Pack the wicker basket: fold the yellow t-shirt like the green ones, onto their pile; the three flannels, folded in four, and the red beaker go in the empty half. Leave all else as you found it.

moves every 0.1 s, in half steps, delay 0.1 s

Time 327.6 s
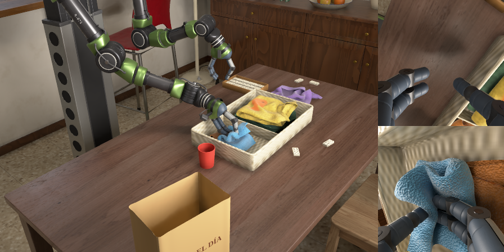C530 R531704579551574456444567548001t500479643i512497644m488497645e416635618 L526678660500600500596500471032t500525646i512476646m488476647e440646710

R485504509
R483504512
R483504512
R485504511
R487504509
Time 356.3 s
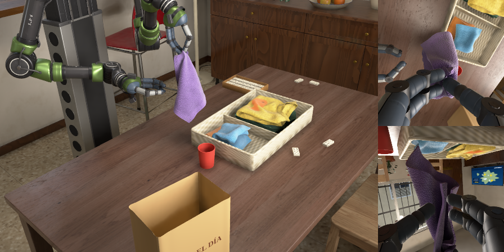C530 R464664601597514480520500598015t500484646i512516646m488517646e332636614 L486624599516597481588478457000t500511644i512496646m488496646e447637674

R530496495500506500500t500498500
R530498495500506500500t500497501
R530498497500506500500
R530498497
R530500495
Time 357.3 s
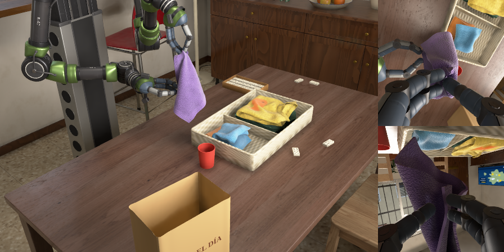C530 R477664598596514475525500597014t500484646i512515646m488515646e344641618 L486624600516597481588478457000t500511644i512496646m488496646e447637674

R524504498
R520502500
R514500501
R508500501
hold
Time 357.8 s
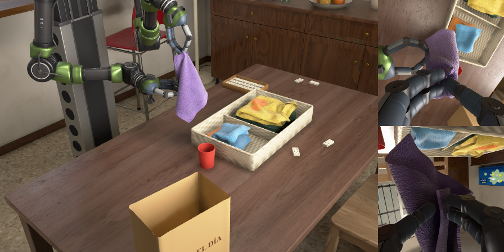C530 R482665597596514475525500597014t500484646i512515646m488515646e348642619 L486624600516597481588478457000t500511644i512496646m488496646e447637674

hold
hold
hold
hold
hold
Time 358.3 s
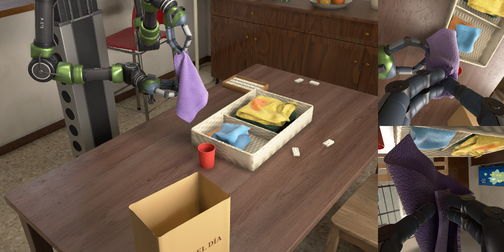C530 R482665597596514475525500597014t500484646i512515646m488515646e349643620 L486624600516597481588478457000t500511644i512496646m488496646e447637674

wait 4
R502498502t500505500i500496500m500496500
R504498502
R508500501t500505500i500495500m500496500
R508500501t500505500i500495500m500496500
Rt500505500i500495500m500496500
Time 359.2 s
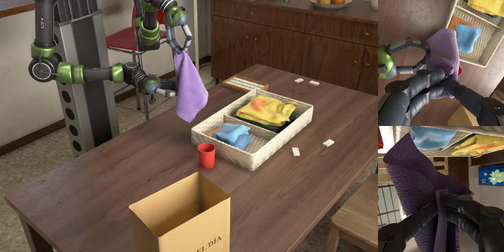C530 R483665597596514475525500597006t500489646i512511646m488511646e350643620 L486624600516597481588478457000t500511644i512496646m488496646e447637674

Rt500505500i500495500m500495500
Rt500506500i500495500m500495500
Rt500507500i500494500m500494500
Rt500503499i500493499m500493499
Rt500502498i500492499m500492499
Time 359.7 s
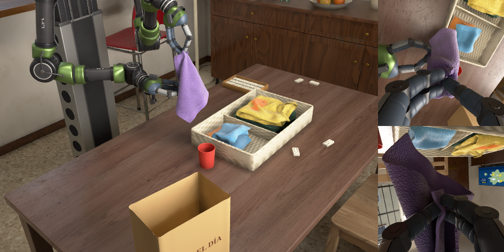C530 R484665597596514475525500597000t500493648i512508648m488509648e350643620 L486624600516597481588478457000t500511644i512496646m488496646e447637674

Rt500512494i500491496m500491496
Rt500525487i500484491m500484491
Rt500535479i500477486m500476486
Rt500535476i500475484m500474484
Rt500534477i500475485
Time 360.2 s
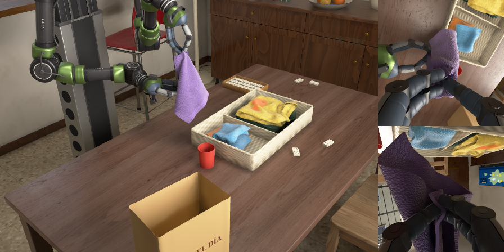C530 R484665597596514475525500597000t500494647i512504647m488507648e350643620 L486624600515597481588478457000t500511644i512496646m488496646e447637674

hold
hold
hold
hold
hold
hold
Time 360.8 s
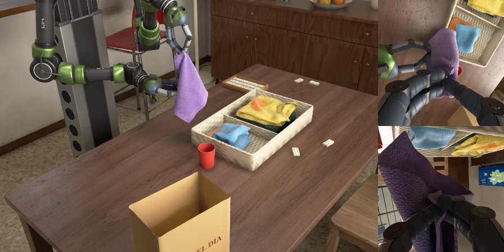C530 R484665597596514475525500597000t500495646i512504647m488507648e350643620 L486624600516597481588478457000t500511644i512496646m488496646e447637674

hold
hold
hold
R496498502498498502500 L501500508
R492498503497496508500 L501500516502502500500
R486498505493492515500 L505500528
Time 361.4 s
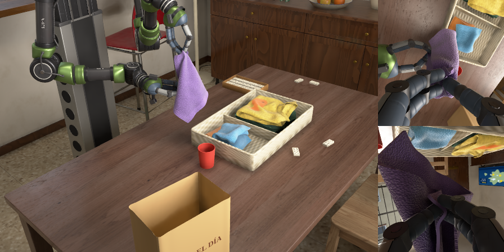C530 R484665597596514475525501597000t500495646i512504647m488507648e350643620 L486624600515597481588478457000t500511644i512496646m488496646e447637674

R482496506492488521500 L507502535
R479494508488484525500 L510506545502504500500
R477494508487482529500 L511508551
R475494510487482531500 L511508555502504500500
R475492512487482533500 L511510555502504500500
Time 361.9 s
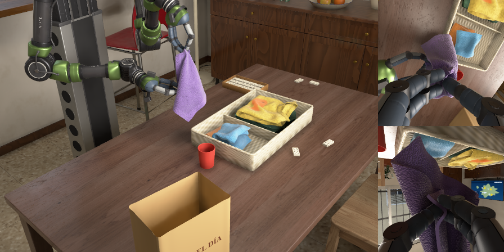C530 R481665598595527482516509598000t500495646i512504647m488507648e345642620 L488625606515597482587478455000t500511644i512496646m488496646e447639679

R475492512485482534500 L511510553502504500500
R475490512485480534500 L511514553504504500500
R477490514485480534500 L511514553504504500500
R477486514485480534500 L511516553502504500500
R477484514485480534500 L509518553502504500500
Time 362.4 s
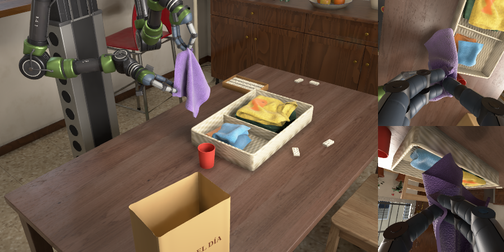C530 R476664600587548490500521598000t500495646i512503647m488507648e340640621 L490628617515598484585479452000t500511644i512496646m488496646e446642687

R477480514485480534500 L509520553502504500500
R477480514485482534500 L509524551502504500500
R479478516485482534500 L509524551502504500500
R479478516485482534500 L507526550502506500500
R480478518487480533500 L507524550
